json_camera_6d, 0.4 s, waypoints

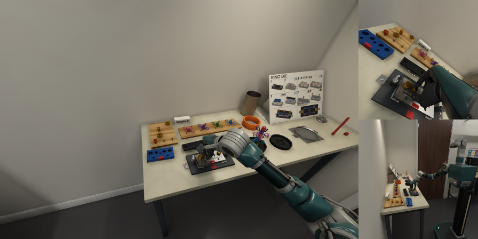R 124 158 617, -4 77 64, -24 -63 74, 6, tips 15 30 124, 16 59 126, 7 44 70, -10 41 63, -22 40 57. Base. Head -11 38. Camera 552, 0 -79 -62
{"arm": {"position": [0.124, 0.158, 0.617], "rotation": [-0.971, 0.123, -0.207, -0.238, -0.625, 0.743], "gripper": 0.006, "thumb": [0.015, 0.030, 0.124], "index": [0.016, 0.059, 0.126], "middle": [0.007, 0.044, 0.070], "ring": [-0.010, 0.041, 0.063], "little": [-0.022, 0.040, 0.057]}, "base": [0.000, 0.000, 0.000], "head": [-0.195, 0.662]}

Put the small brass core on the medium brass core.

{"arm": {"position": [0.102, 0.130, 0.616], "rotation": [-0.964, 0.142, -0.227, -0.265, -0.621, 0.738], "gripper": 0.012, "thumb": [0.015, 0.028, 0.124], "index": [0.015, 0.066, 0.125], "middle": [0.007, 0.044, 0.073], "ring": [-0.010, 0.041, 0.065], "little": [-0.022, 0.040, 0.059]}, "base": [0.000, 0.000, 0.000], "head": [-0.193, 0.662]}
